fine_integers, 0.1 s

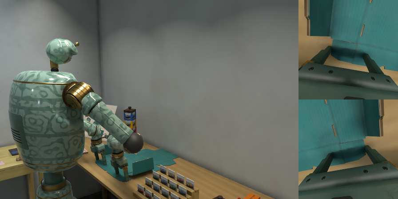R 321 -171 775, 18 0 -98, -16 -99 -3, 101. L 360 93 775, 16 -5 -99, -15 -99 3, 100. Base. Camera -570 -1319 1459, 69 71 -17, 72 -70 -1
32086,-17137,77508,-31062,2494,-2841,10112,36027,9262,77498,30839,-2345,2521,10040,0,0,0

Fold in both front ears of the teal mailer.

32233,-16447,77769,-31616,2461,-2796,9958,36003,8821,77717,31509,-2486,2609,9989,6,5,2
